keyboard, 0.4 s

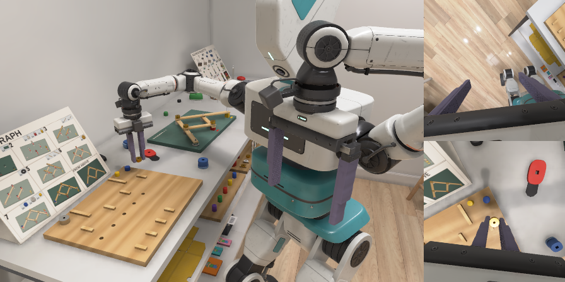R -288 578 1083, 0 100 0, 82 0 58, 25. L 154 335 477, 0 100 0, -57 0 82, 128. Base. Camera 1442, -1 43 90, 100 2 0

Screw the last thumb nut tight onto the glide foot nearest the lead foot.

R> d30 r30 w72 q23 x24
